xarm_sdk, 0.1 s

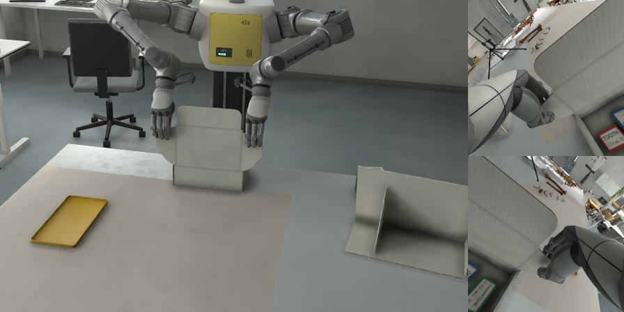R 699 -213 200, -2 0 -100, 99 -11 -2, 22, tips 16 32 135, 24 70 136, 7 70 135, -12 71 132. L 731 77 200, -1 1 -100, -99 12 1, 23, tips 15 -31 134, 25 -70 136, 6 -70 135, -11 -71 131. Base. Camera 2447 42 975, -90 -1 -44, -3 100 3
right.set_servo_cartesian([698.6, -212.6, 200.3, -178.9, -0.1, 83.9])
right.set_gripper_position(178)
right.move_thumb(15.5, 32.2, 134.5)
right.move_index(24.4, 70.1, 135.8)
right.move_middle(6.6, 70.1, 135.4)
right.move_ring(-11.7, 70.6, 131.7)
left.set_servo_cartesian([731.2, 77.4, 199.9, 179.3, 0.2, -96.6])
left.set_gripper_position(186)
left.move_thumb(15.4, -31.3, 134.5)
left.move_index(24.8, -69.8, 135.7)
left.move_middle(6.5, -70.4, 135.3)
left.move_ring(-11.2, -70.5, 131.4)
base.move(0.0, 0.0, 0.0)

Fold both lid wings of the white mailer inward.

right.set_servo_cartesian([698.4, -212.6, 200.4, -178.9, -0.1, 83.9])
right.set_gripper_position(103)
right.move_thumb(16.5, 37.7, 134.5)
right.move_index(24.4, 64.5, 135.7)
right.move_middle(6.6, 65.0, 135.3)
right.move_ring(-11.7, 64.5, 131.7)
left.set_servo_cartesian([730.9, 77.5, 200.2, 179.3, 0.2, -96.6])
left.set_gripper_position(110)
left.move_thumb(16.3, -36.5, 134.5)
left.move_index(24.8, -63.8, 135.7)
left.move_middle(6.5, -65.4, 135.3)
left.move_ring(-11.2, -65.6, 131.4)
base.move(0.0, -0.2, 0.0)
